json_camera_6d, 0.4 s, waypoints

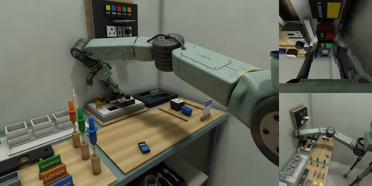R -115 -20 831, 47 63 62, -63 -24 73, 44. Base. Camera 343, -1 -95 -32
{"arm": {"position": [-0.115, -0.020, 0.831], "rotation": [-0.610, 0.740, -0.283, -0.634, -0.242, 0.735], "gripper": 0.044}, "base": [0.000, 0.000, 0.000]}

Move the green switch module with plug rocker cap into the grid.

{"arm": {"position": [-0.115, -0.014, 0.833], "rotation": [-0.611, 0.739, -0.284, -0.634, -0.242, 0.735], "gripper": 0.034}, "base": [0.000, 0.000, 0.000]}
